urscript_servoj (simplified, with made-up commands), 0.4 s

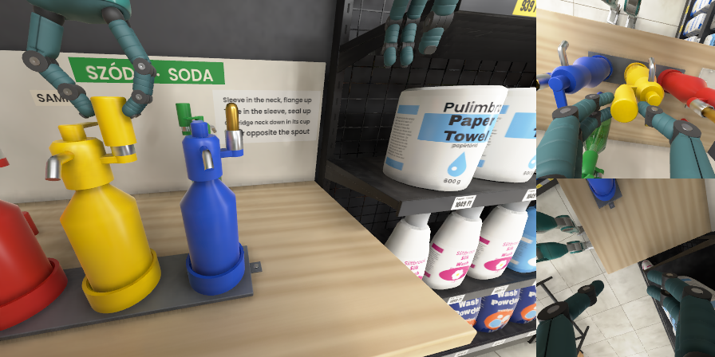R joints 108 62 -69 87 107 -103 63, 497 -194 366, 0 1 -100, 98 -18 0, 59, tips 0 -39 145, 12 38 147, -12 37 147. L joints 135 64 -118 102 -57 71 157, 459 195 297, -1 0 -100, -31 95 1, 30, tips 0 24 145, 12 -24 147, -12 -23 147. Torso joints 471. Base. Camera 201 -1 300, 93 -1 -37, -1 -100 0
right: servoj([1.8892, 1.0762, -1.2104, 1.5220, 1.8607, -1.7896, 1.0917])
right: rq_move(135)
right: set_thumb([0.000, -0.039, 0.145])
right: set_index([0.012, 0.038, 0.147])
right: set_middle([-0.012, 0.037, 0.147])
left: servoj([2.3534, 1.1220, -2.0593, 1.7824, -0.9980, 1.2439, 2.7376])
left: rq_move(194)
left: set_thumb([0.000, 0.024, 0.145])
left: set_index([0.012, -0.024, 0.147])
left: set_middle([-0.012, -0.023, 0.147])
set_torso([0.471])
set_base([0.000, 0.000, 0.0000])

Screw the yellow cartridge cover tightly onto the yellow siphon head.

right: servoj([1.8881, 1.0758, -1.2109, 1.5218, 1.8606, -1.7890, 1.0917])
right: rq_move(134)
right: set_index([0.012, 0.037, 0.147])
right: set_middle([-0.012, 0.038, 0.147])
left: servoj([2.3402, 1.1268, -2.0428, 1.7841, -1.0087, 1.2510, 2.6575])
left: rq_move(235)
left: set_thumb([0.000, -0.004, 0.132])
left: set_index([0.012, -0.001, 0.138])
left: set_middle([-0.012, 0.000, 0.138])
set_base([0.000, 0.000, 0.0004])
